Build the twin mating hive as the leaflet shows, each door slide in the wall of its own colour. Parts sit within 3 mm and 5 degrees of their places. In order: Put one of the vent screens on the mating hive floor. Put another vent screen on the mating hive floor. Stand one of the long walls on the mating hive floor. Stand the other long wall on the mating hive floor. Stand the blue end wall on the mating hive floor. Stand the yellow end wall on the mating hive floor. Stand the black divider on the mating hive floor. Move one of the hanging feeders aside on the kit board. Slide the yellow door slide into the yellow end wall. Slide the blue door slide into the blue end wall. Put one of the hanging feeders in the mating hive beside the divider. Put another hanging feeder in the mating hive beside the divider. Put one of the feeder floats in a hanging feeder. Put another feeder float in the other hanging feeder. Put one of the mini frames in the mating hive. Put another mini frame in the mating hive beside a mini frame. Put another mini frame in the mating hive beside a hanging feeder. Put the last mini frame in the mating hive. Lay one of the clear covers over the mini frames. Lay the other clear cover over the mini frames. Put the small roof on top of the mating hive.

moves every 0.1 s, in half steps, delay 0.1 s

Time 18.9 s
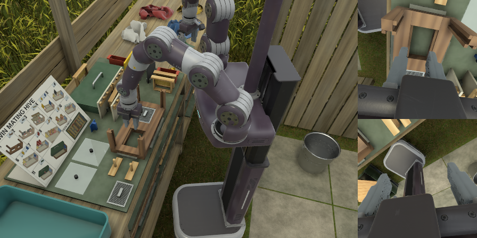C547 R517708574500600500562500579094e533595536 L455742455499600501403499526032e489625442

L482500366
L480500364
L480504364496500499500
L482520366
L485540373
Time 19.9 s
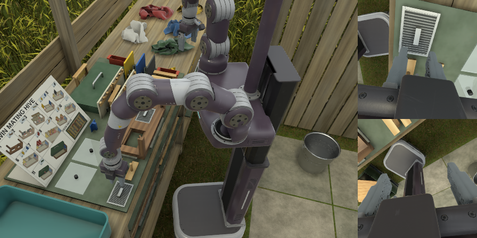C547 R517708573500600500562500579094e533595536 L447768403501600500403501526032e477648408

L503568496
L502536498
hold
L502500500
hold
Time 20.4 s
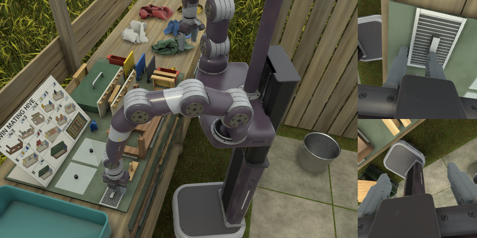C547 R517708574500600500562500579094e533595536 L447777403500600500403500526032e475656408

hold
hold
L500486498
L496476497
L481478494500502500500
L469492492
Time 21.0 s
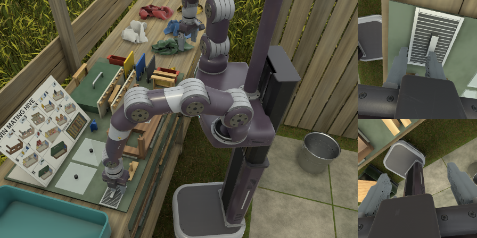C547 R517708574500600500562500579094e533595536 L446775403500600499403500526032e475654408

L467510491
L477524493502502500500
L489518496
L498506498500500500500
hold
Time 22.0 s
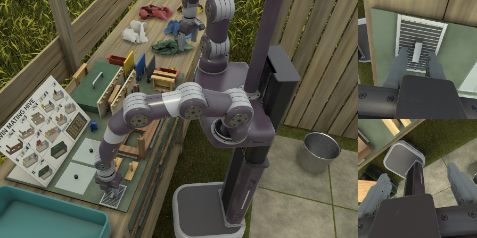C547 R517708574500600500562500579094e533595536 L439778401500600500404501527032e474661407

L502532500
L502524500500500502500
L502512498
L502504498
hold
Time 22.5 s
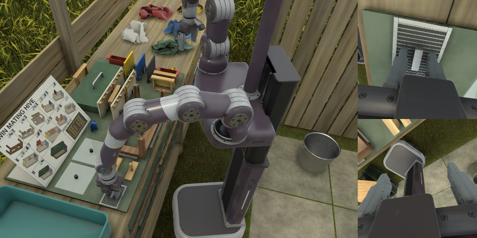C547 R517708574500600500562500579094e533595536 L439784402500600500404500527032e474666407

L502500500500500500468
hold
hold
hold
hold
hold
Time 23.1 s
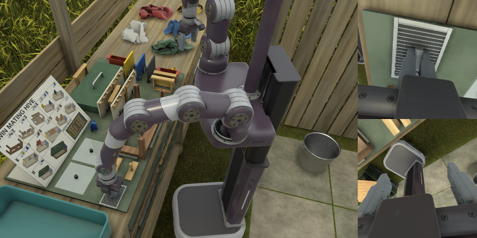C547 R517708574500600500562500579094e533595536 L439784402500600500404500527011e474666407

L502474498
L502446498
L500414500
L502394502
L505382513
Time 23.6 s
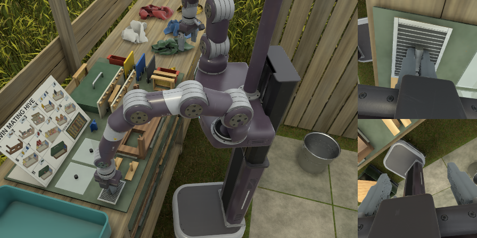C547 R517708574500600500562500579094e533595536 L439769402499600500404500527011e476652408

L508380530
L511390555498500498500
L516408581
L522436602499500496500
L524458615
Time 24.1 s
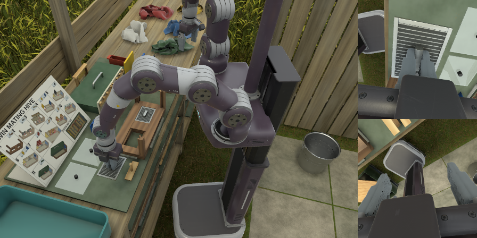C547 R517708574500600500562500579094e533595536 L442744418500600498404501527011e483630419

L526476624498500498500
L526486626
L528494626500498498500
L528498624501498496500
L529512622
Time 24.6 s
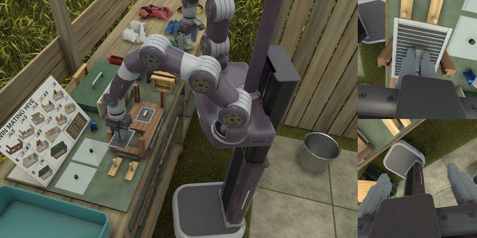C547 R517708574500600500562500579094e533595536 L449741450503600496404504526011e487628440

L525530619500500498500
L521560600
L517586577500500500500
L513602549
L507604526
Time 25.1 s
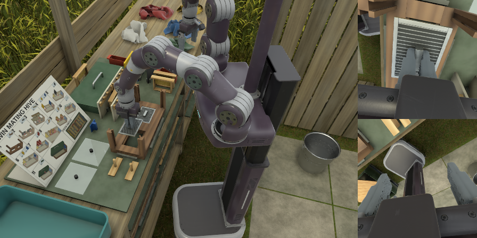C547 R517708574500600500562500579094e533595536 L453758474504600494404506526011e486644457

Re500500500 L504586509e482570519
L504564501
L504532499
L502512500
hold
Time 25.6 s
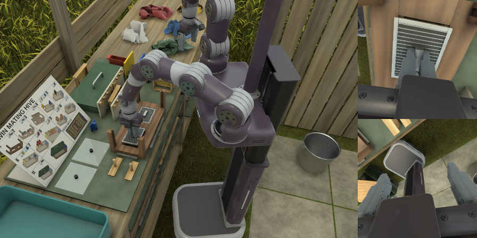C547 R517708574500600500562500579094e533595536 L454772475504600495404505526011e484656459

L502498498
L503500496
L502510498
L502518498
L502518498
L500512500
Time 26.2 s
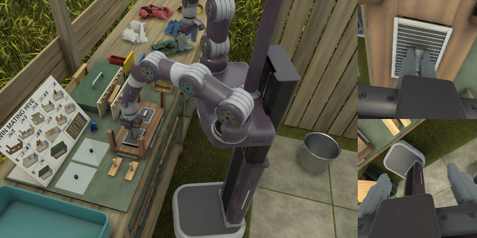C547 R517708574500600500562500579094e533595536 L454775475504600495404505526011e483659459

L500506502
L499500504502498500500
L500502502504498503500
L500506498507500505500
L503506496507500505500
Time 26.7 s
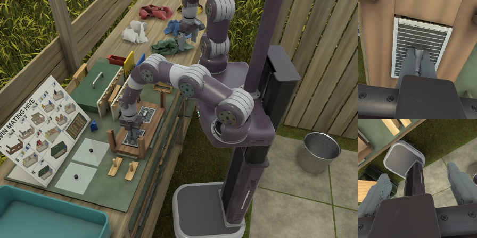C547 R517708574500600500562500579094e533595536 L453777476503600497403503526011e483660459

L503502496
L503502496
L503500496
hold
hold
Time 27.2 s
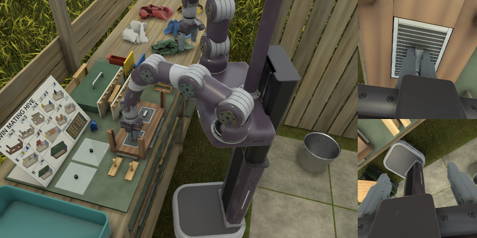C547 R517708574500600500562500579094e533595536 L453778475501600499403501526011e483660459

hold
hold
L502498498502500502513
hold
L502498498500500500500
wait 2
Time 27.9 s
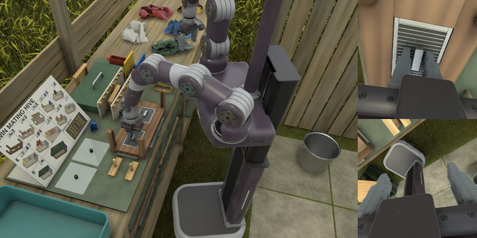C547 R517708574500600500562500579094e533595536 L453778475500600499403501526024e483660459

hold
R485506491500508500500 L502474498
R463514482500518500500 L503444496
R438524473500526502500 L503412495
R415532465500534502460 L508392489500498500500
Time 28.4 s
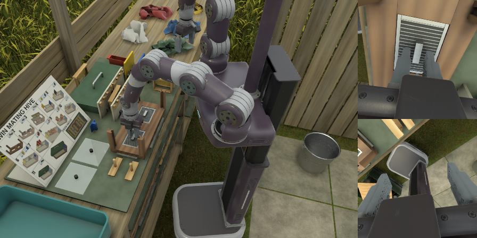C547 R509711571500600500570500571094e529597537 L454768475500600500403500526024e484650458

R398540459500542502460 L518382473500494500500
R386546457502548502460 L529382455500488498500
R384546456501548504478 L545398436498484498500
R381546454499548504500 L557414418498480498500
R385546453499548504500 L568438403498478498500
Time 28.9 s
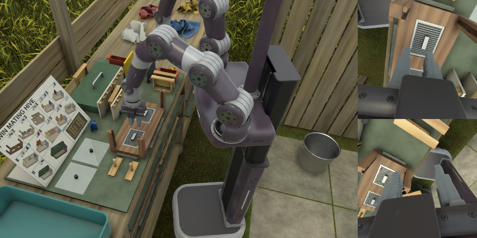C547 R480723561501600501593499537054e508606539 L462740462500600500401500515024e494622447

R385546455499548504500 L574454396498474498500
R383546454499550506500 L576464393498474498500
R382546456499550506500 L576468393498474500500
R386544457501548504500 L577468391498474500500
R392546460501544504500 L579468389498472498500
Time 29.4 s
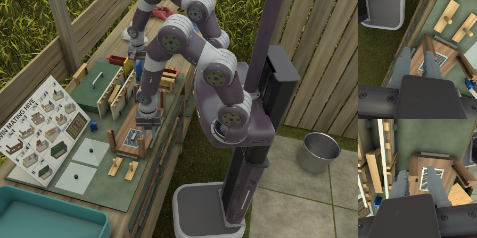C547 R450735550500600501600500494032e486621535 L481731436500600500400500492024e504607430

R413550466499536504500 L579470391498472498500
R436556475499528504500 L579468391498474498500e565468431
R466556487499516504500e460552496 L578468393498474500500e582474435
R487552493e469540502 L581468392498474500500e587476442
R498530498e484524501 L578468393498474498500e577476452
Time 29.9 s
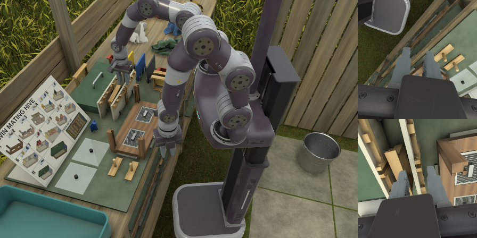C547 R435749545500600500597500474032e474637533 L501723408499600501405500468024e523599413

Re496510499 L579468391498472498500
L577468389496472497500
R502498500 L579470389496474497500
L579470389496474497500
L579468391496474497500
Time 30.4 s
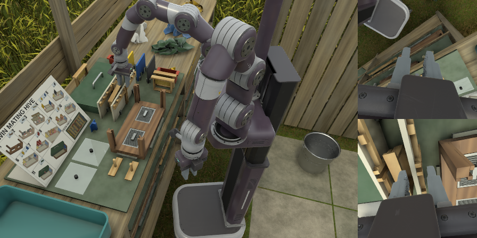C547 R435751545499600500597501474032e474638533 L520715381499600501415500447024e539595404

L576468395496474497500
L575470399498474498500
L564476415499478496500
L550482434497484495500
L530490463
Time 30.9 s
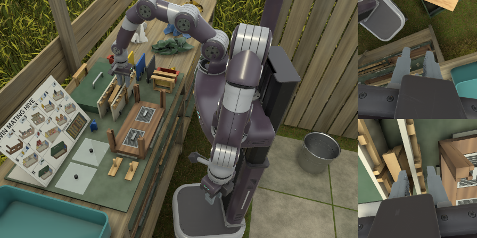C547 R435751545499600500597501474032e474638533 L536708358500600501428500431024e546594397

L513494486
hold
L502498500
hold
hold
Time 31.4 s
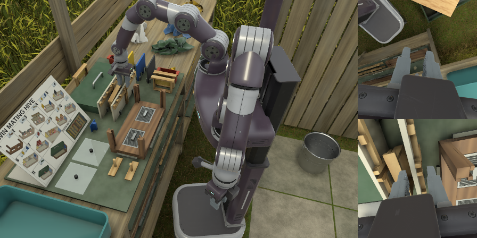C547 R435751545499600500597501474032e474638533 L537708356501600500428500430024e546594397

L504500499
hold
L504500501
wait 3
R501518504500500498500
R503536507
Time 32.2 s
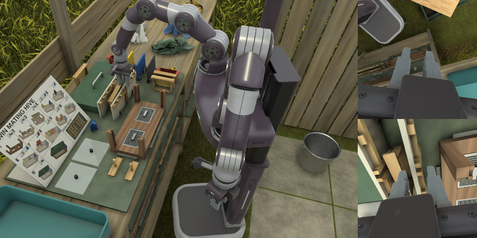C547 R435751545499600500597501474032e473639534 L537708356501600500428500430024e546595397

R503548505
R502546502500500500500
R502540502
R504534501
R504520501
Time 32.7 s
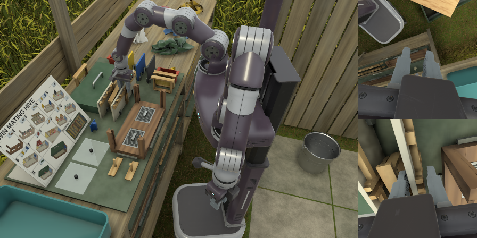C547 R435763546500600500597500474032e470649535 L537708356501600500428500430024e546595397

hold
hold
R500498500500500500468
hold
R502498498
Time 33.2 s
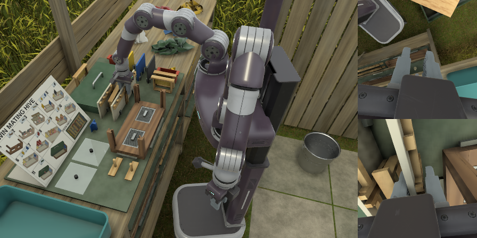C547 R435765546500600500597500474023e470650535 L538708356501600500428500430024e546595397

hold
hold
hold
R502472500
R502442500
R503410496
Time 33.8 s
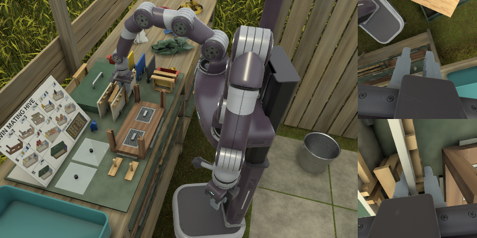C547 R435759546500600500597500474023e471645534 L537708356501600500428500430024e546595397

R504390489
R506378471500500498500
R507378453499500496500
R508392428497500493500
R511408406498500491500
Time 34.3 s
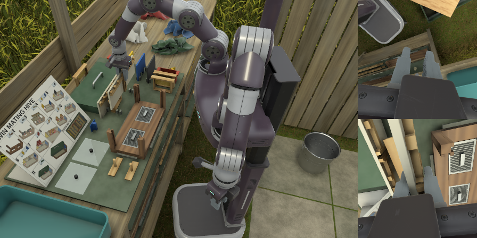C547 R436731536502600500596498474023e480623526 L538708356501600500428500430024e546595397

R514432389498500489500
R516452379496500489500
R516472381496500491500
R515488395496500491500
R511510427
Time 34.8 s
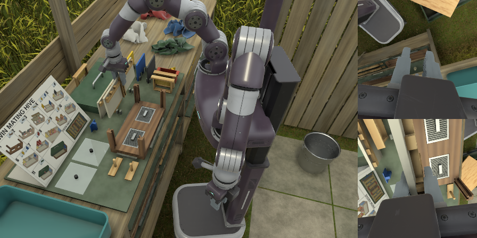C547 R440720507510599498596489474023e484617511 L537708356501600500428500430024e546595397

R507526456496500497500
R505520483
R503506496
R502498500500500500500
hold
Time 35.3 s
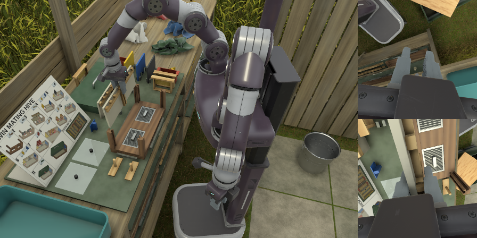C547 R440724501512599497596488474023e482620507 L537708356501600500428500430024e546595397

hold
hold
hold
R501498504
R503496507
R503496505
